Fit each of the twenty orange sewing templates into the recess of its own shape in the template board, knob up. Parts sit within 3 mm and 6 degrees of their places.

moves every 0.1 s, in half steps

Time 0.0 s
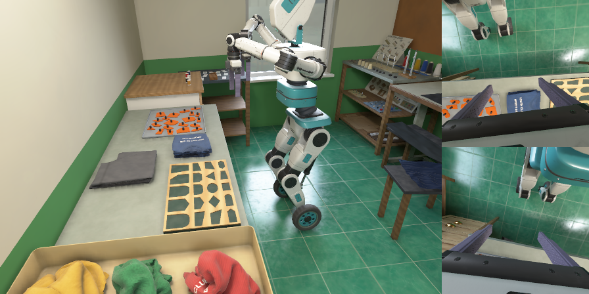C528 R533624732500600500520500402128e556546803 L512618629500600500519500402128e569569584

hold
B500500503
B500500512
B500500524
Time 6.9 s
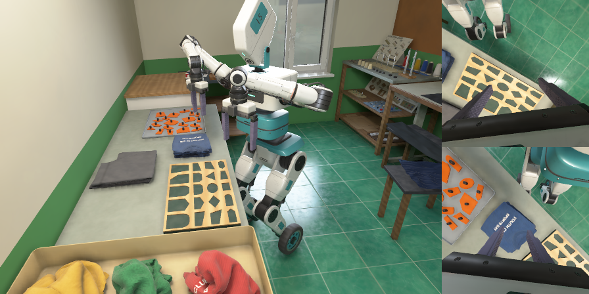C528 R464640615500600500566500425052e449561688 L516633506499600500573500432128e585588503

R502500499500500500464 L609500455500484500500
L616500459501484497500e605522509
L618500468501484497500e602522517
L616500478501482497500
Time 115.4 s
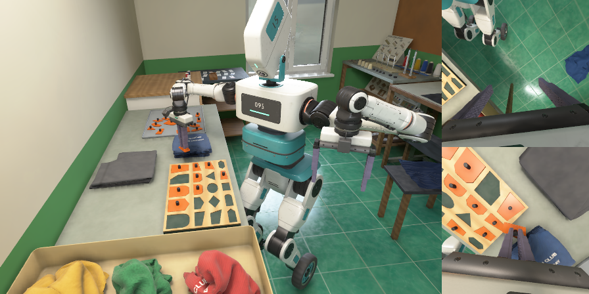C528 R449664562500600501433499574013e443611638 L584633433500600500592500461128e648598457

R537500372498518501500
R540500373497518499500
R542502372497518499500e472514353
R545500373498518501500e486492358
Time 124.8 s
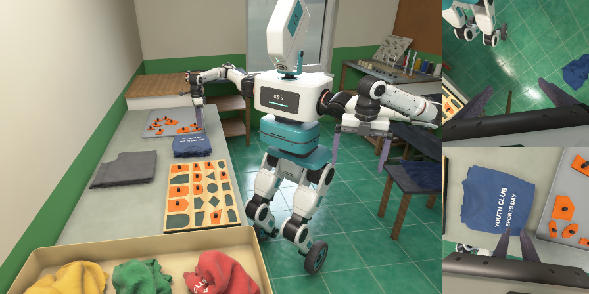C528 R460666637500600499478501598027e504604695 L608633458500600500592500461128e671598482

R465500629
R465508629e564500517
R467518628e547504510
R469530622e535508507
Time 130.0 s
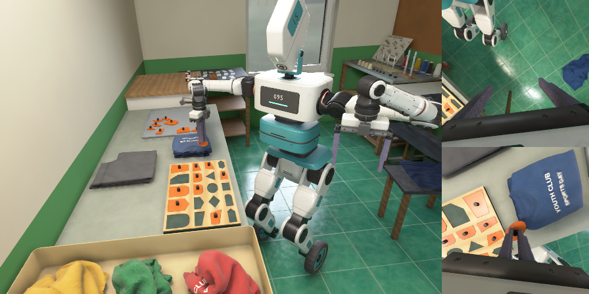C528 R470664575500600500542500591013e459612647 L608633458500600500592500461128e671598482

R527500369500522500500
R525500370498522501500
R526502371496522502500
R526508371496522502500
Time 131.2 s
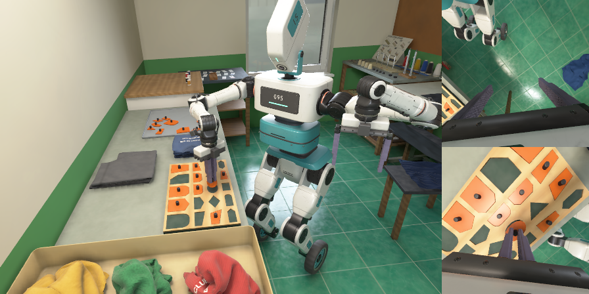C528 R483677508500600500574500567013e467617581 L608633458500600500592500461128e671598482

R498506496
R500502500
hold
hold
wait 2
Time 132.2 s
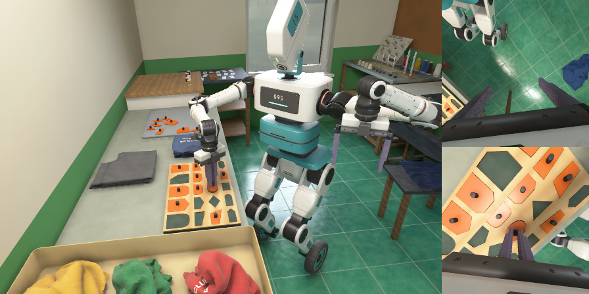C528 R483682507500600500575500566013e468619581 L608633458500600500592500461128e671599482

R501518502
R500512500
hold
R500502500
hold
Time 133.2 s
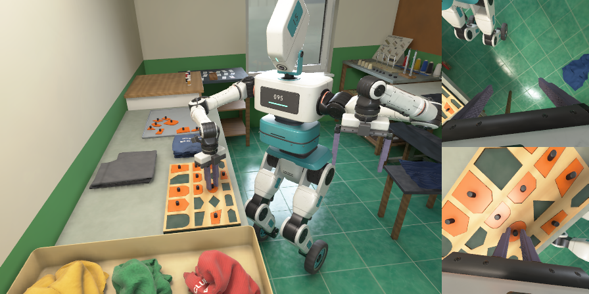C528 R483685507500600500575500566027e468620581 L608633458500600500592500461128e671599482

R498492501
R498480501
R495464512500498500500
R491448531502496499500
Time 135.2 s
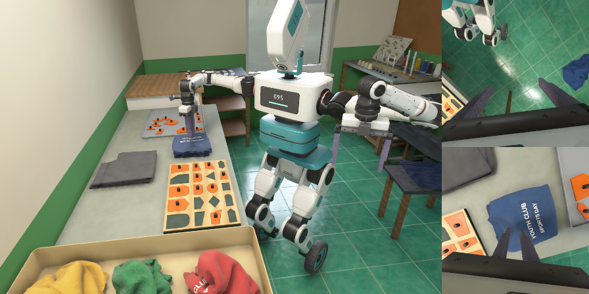C528 R451666607500600500533500595027e475607674 L608633458500600500592500461128e671599482

R461500620500482500500
R461500620502482499500e571488559
R461500620503482501500e565494546
R461500620501482502500e561494539
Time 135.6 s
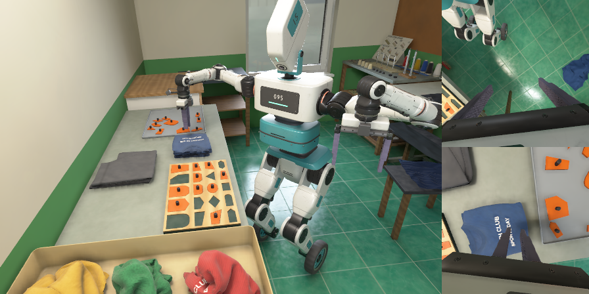C528 R443666633500600500520500598027e491604688 L608633458500600500592500461128e671599482

R461504620501482502500
R460512618503482501500
R463524610502484499500
R469536596502486499500e521504510
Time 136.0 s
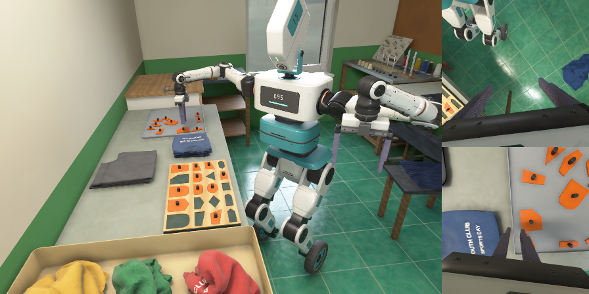C528 R435670658501600499508501600027e500602693 L608633458500600500592500461128e671598482

R475544577501488502500
R481544556501490502500
R487538537503494501500
R493530517
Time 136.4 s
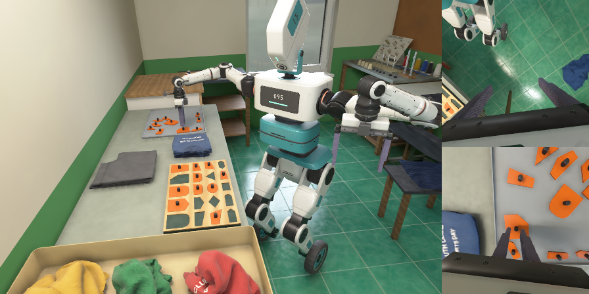C528 R431678669501600500501500600027e501603693 L608633458500600500592500461128e671598482

R498518505
hold
R500502500
hold
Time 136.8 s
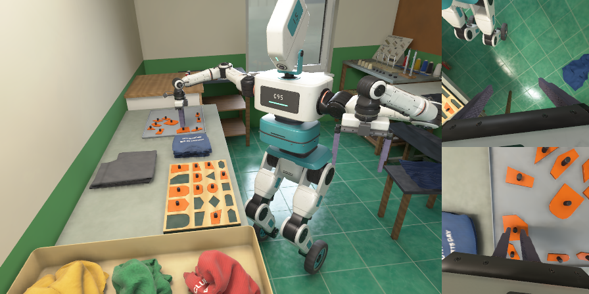C528 R431680669500600500501500600027e501603693 L608633458500600500592500461128e671598482

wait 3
R499498498
hold
R499500498
hold
hold
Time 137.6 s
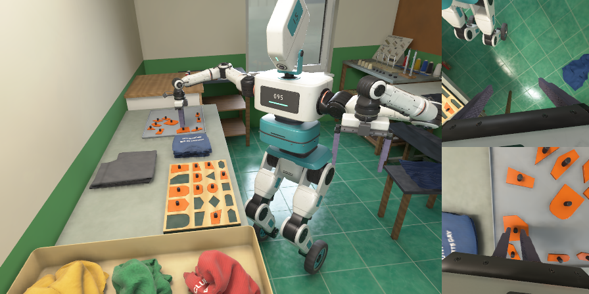C528 R431680669500600500501500600027e501603693 L608633458500600500592500461128e671598482

R501510502
R503518501
R502522499
R500520500
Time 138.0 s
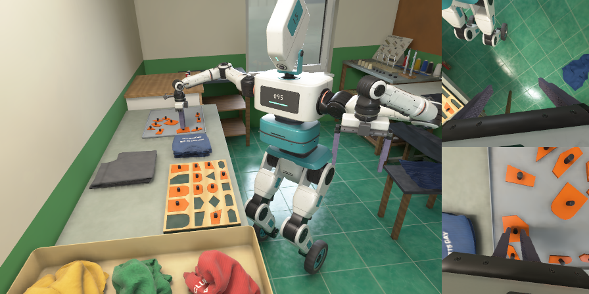C528 R431683669500600500501500600027e501603693 L608633458500600500592500461128e671598482

R500516500
R500510500498500501480
R500506500
hold
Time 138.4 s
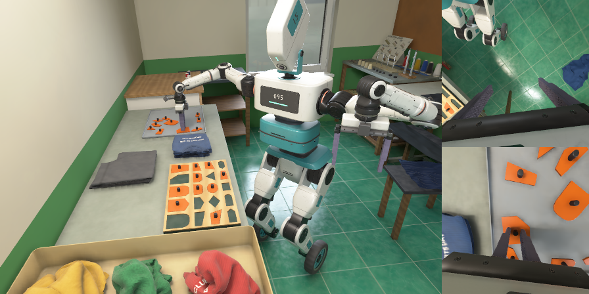C528 R431686669500600500501500600027e501603693 L608633458500600500592500461128e671598482

hold
hold
hold
R500498500
R500486500
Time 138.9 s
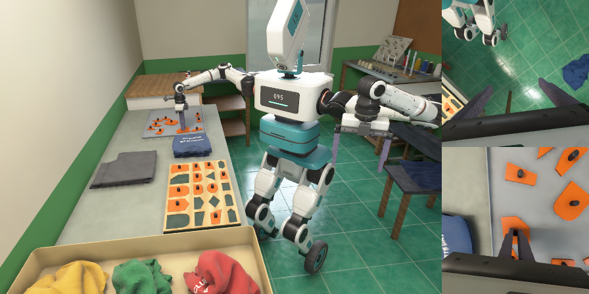C528 R431686669500600500501500600013e501603693 L608633458500600500592500461128e671598482

R500472500
R503456492e505500502
R504442480e500502500
R505434455e488500495
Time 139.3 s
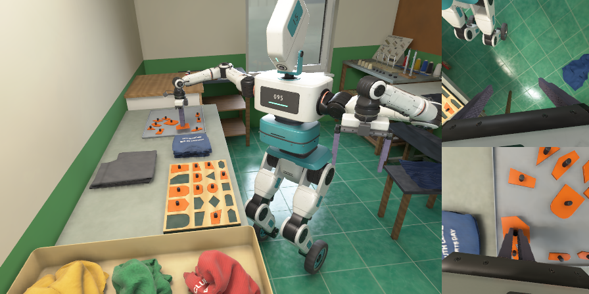C528 R431677667500600500501500600013e502603693 L608633458500600500592500461128e671599482

R507434428e477498489
R511446401502502499500e465504484
R512462385
R512480376499504498500
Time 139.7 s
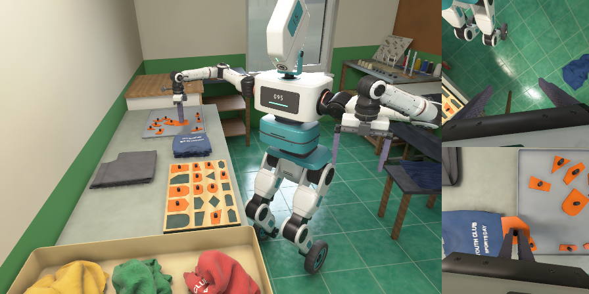C528 R433665647499600501502499600013e495603690 L608633458500600500592500461128e671598482

R513494373
R513500373
R513500373498502501500
R513500373498504501500
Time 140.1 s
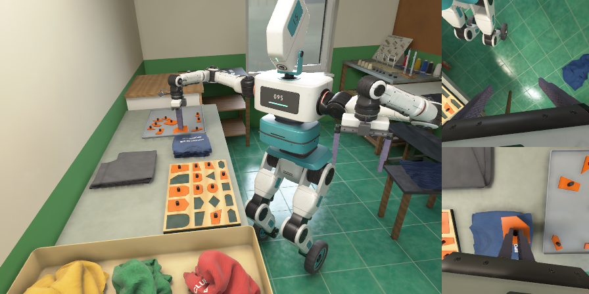C528 R436664619500600500505500600013e480606679 L608633458500600500592500461128e671598482

R514500375
R513500373500502500500
R513500373500504500500e435516405
R513500373e445512398
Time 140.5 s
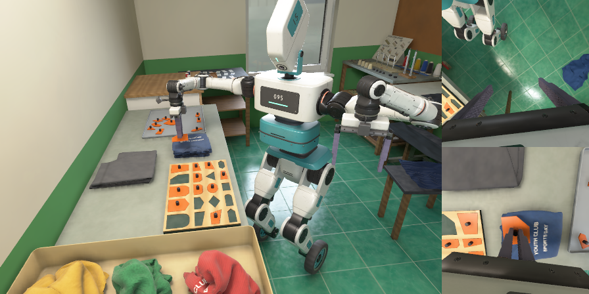C528 R439664591500600501507499600013e464610660 L608633458500600500592500461128e671598482

R511500374498502501500e454508398
R513502373498502501500
R513500373498502501500
R514506375498504501500
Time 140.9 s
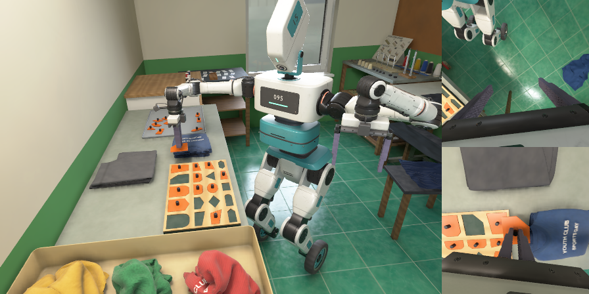C528 R442664564500600501509499600013e456612635 L608633458500600500592500461128e671599482

R512516376
R511530381498502501500
R510540390498502501500
R509546409
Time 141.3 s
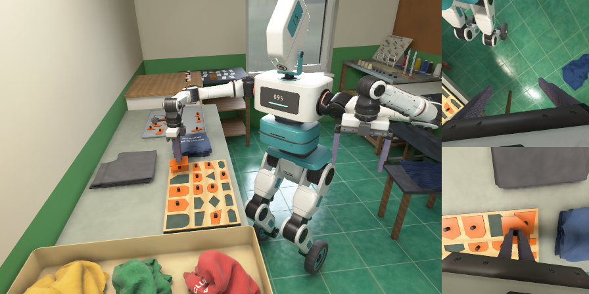C528 R445670538501600501511499599013e456614611 L608633458500600500592500461128e671599482

R507546428
R503536452498502501500
R500526473
R499514489
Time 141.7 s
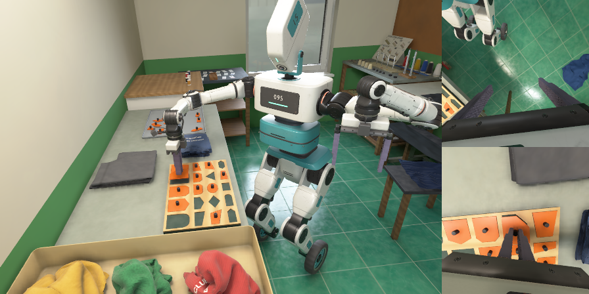C528 R446678526500600501512499599013e459617600 L608633458500600500592500461128e671599482

R499506498
hold
hold
hold
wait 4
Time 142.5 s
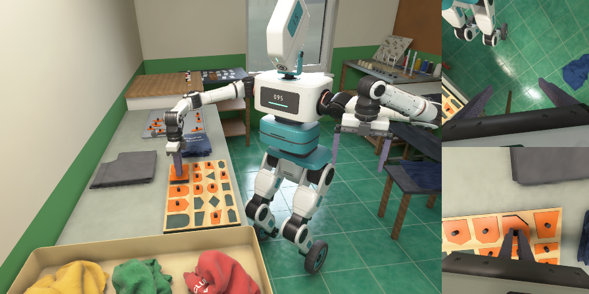C528 R446678526500600500512500599013e459617600 L608633458500600500592500461128e671599482

R499510503
R499520503
R501524502
R500522500
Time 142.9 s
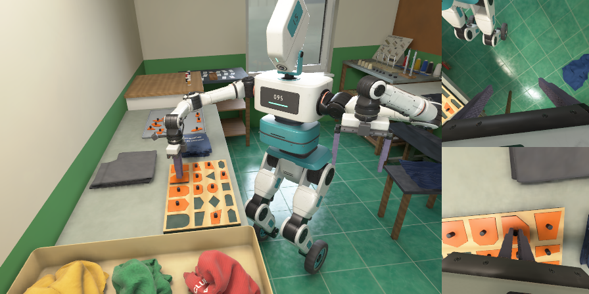C528 R446682526500600500512500599013e459619600 L608633458500600500592500461128e671599482

R500516500
R500510500
hold
R500502500
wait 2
R500502500500500500514
hold
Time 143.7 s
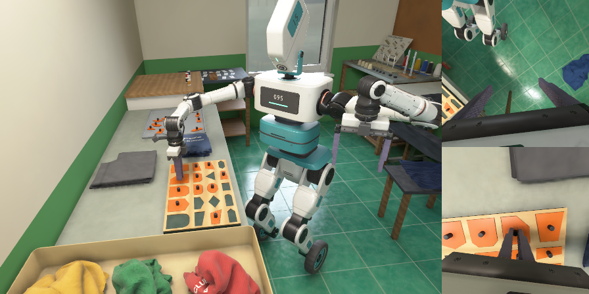C528 R446684526500600500512500599013e459620600 L608633458500600500592500461128e671599482

hold
hold
hold
hold
R500492500
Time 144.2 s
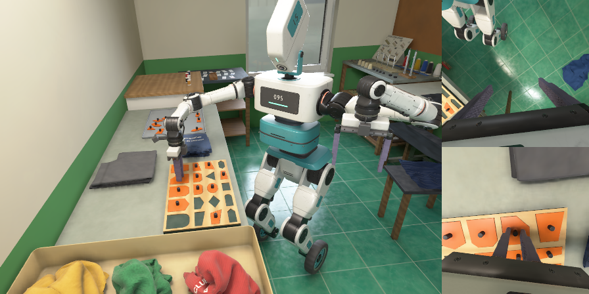C528 R446684526500600500512500599027e459620600 L608633458500600500592500461128e671599482

R501480502
R500464513500498500500
R499448534
R501438560500496500500
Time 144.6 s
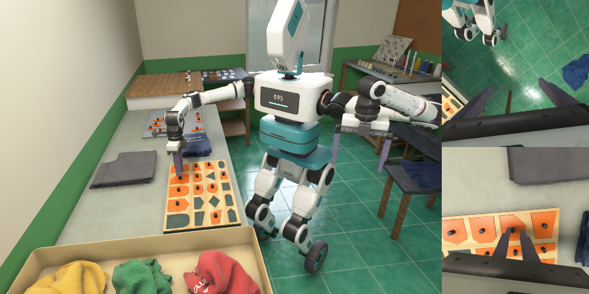C528 R446677530500600500511500599027e457617604 L608633458500600500592500461128e671599482

R501438589500494500500
R500452609500494500500
R500470623502494499500
R501486629501492497500
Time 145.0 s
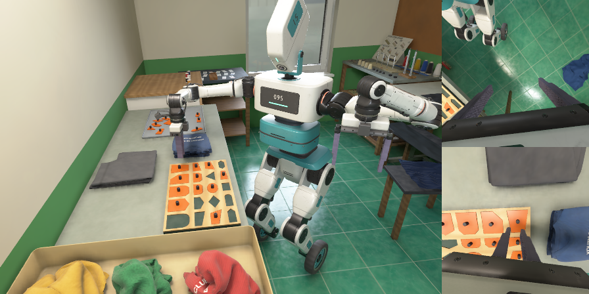C528 R446667552499600499507501600027e455613626 L608633458500600500592500461128e671599482

R502496631501492497500
R502500631504492498500
R502502631504492498500
R502502631501492497500
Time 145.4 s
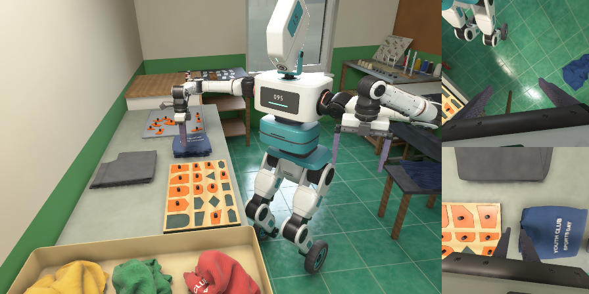C528 R446666580499600500501500600027e461612653 L608633458500600500592500461128e671599482

R502500631501492497500
R501500629502492499500
R502500626502494499500
R503500628502494499500
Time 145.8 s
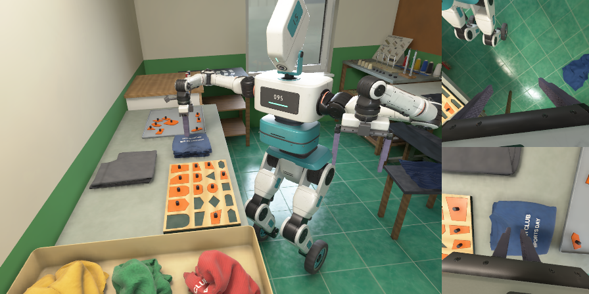C528 R447666608499600499495500600027e477607677 L608633458500600500592500461128e671599482

R501500629502492499500
R501500629502492499500e595482567
R500500627502492499500e591488553
R500500627500492500500e591490544
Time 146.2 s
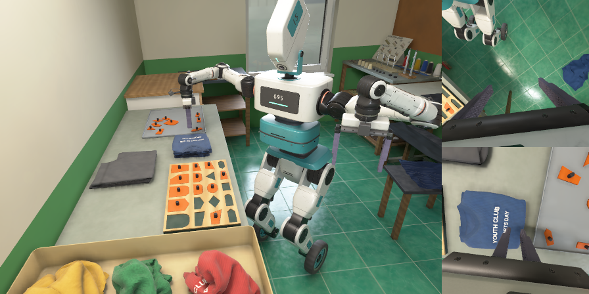C528 R447666636500600500489500599027e498602692 L608633458500600500592500461128e671598482

R501500629502494499500e584492534
R501500629502494499500e572496525
R500500627502492499500
R500500627503492501500
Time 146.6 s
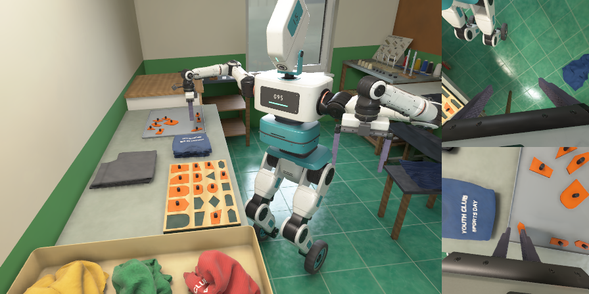C528 R447666664500600499484501599027e514601698 L608633458500600500592500461128e671599482

R501500629503492501500
R501500629500492500500e537504506
R500500627500492500500e522510505
R500506627503492501500
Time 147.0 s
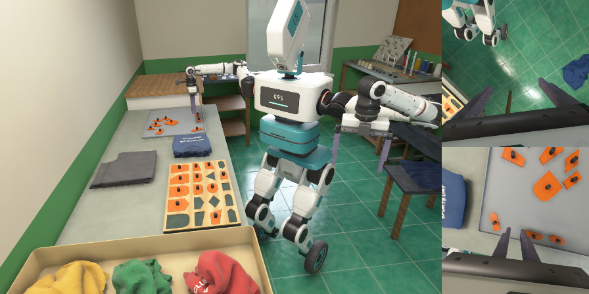C528 R448666692500600499479501598027e522601699 L608633458500600500592500461128e671598482

R500512627503492501500
R501524624503492501500
R498536619503494501500
R498544604503494501500e470524497
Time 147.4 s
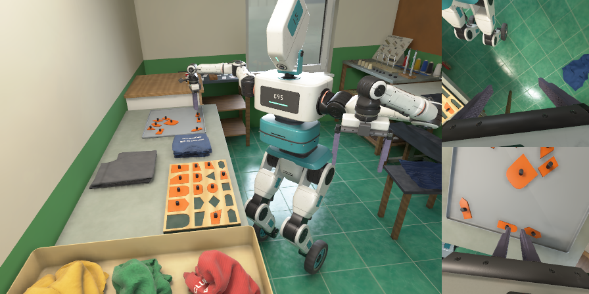C528 R448671719500600499473501596027e520602699 L608633458500600500592500461128e671598482

R497544584503494501500
R496540560
R498530537
R495518518503498501500
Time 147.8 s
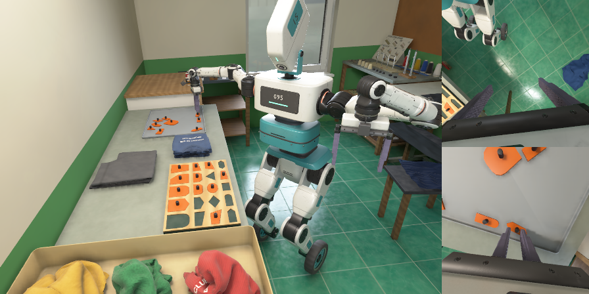C528 R448679733500600499471501596027e514607698 L608633458500600500592500461128e671598482

R496506506
hold
hold
hold
